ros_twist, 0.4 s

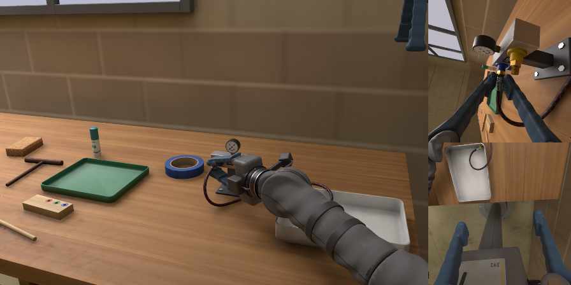R 327 -94 375, 0 0 -100, 5 -100 0, 124. L 724 -13 86, 77 -62 -15, -18 1 -98, 12. Camera 446 814 485, 30 -88 -36, -95 -31 -3

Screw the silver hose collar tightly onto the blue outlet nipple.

right_twist: {linear: {x: 0.000, y: 0.000, z: 0.000}, angular: {x: 0.00, y: 0.00, z: 0.00}}
right_gripper: {position: 0.124}
left_twist: {linear: {x: 0.000, y: 0.000, z: 0.000}, angular: {x: -0.01, y: 0.01, z: 0.00}}
left_gripper: {position: 0.022}
